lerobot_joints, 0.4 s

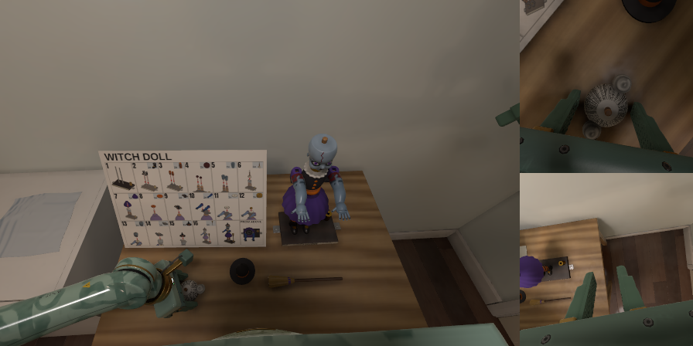R joints 94 89 -73 109 123 -105 -131, 423 -475 423, 33 3 -94, 8 -100 0, 29. L joints 20 51 -70 116 50 -67 -161, 260 179 15, 11 -25 -96, -90 -43 1, 68. Torso joints 392. Base. Head -3 52. Camera 123 -4 682, 61 -4 -79, -6 -100 0
{"right_j1.pos": 93.8, "right_j2.pos": 88.6, "right_j3.pos": -72.9, "right_j4.pos": 108.8, "right_j5.pos": 123.0, "right_j6.pos": -104.8, "right_j7.pos": -131.2, "right_grip.pos": 26, "left_j1.pos": 19.6, "left_j2.pos": 51.4, "left_j3.pos": -70.4, "left_j4.pos": 115.9, "left_j5.pos": 50.0, "left_j6.pos": -66.7, "left_j7.pos": -160.5, "left_grip.pos": 62, "t1.pos": 391.9, "forward.pos": 0.0, "left.pos": 0.0, "turn_left.pos": 0.0, "pan.pos": -3.3, "tilt.pos": 52.0}

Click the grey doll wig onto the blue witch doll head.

{"right_j1.pos": 93.8, "right_j2.pos": 88.6, "right_j3.pos": -72.9, "right_j4.pos": 108.8, "right_j5.pos": 123.0, "right_j6.pos": -104.8, "right_j7.pos": -131.2, "right_grip.pos": 26, "left_j1.pos": 19.6, "left_j2.pos": 51.4, "left_j3.pos": -70.4, "left_j4.pos": 115.9, "left_j5.pos": 49.9, "left_j6.pos": -66.8, "left_j7.pos": -160.5, "left_grip.pos": 38, "t1.pos": 391.9, "forward.pos": -0.1, "left.pos": -0.2, "turn_left.pos": 0.0, "pan.pos": -3.3, "tilt.pos": 52.0}
